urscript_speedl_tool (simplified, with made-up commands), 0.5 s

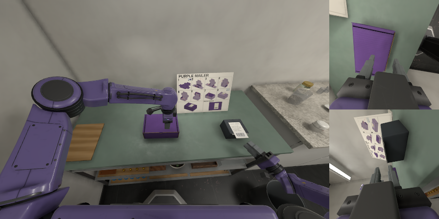R 478 602 262, -48 0 88, 0 100 0, 24. L 13 525 363, -1 100 7, 3 7 -100, 54. Base. Head 0 49. Camera 1537, 0 75 66, 100 0 0

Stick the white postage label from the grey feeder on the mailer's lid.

right: speedl(in_tool([0.035, 0.008, 0.070, 0.01, -0.01, 0.00]), a=5)
right: rq_move(255)
left: speedl(in_tool([-0.018, -0.153, -0.014, 0.37, -0.01, 0.00]), a=5)
left: rq_move(232)
set_base([0.000, 0.000, 0.000])
set_head([0.00, 0.00])
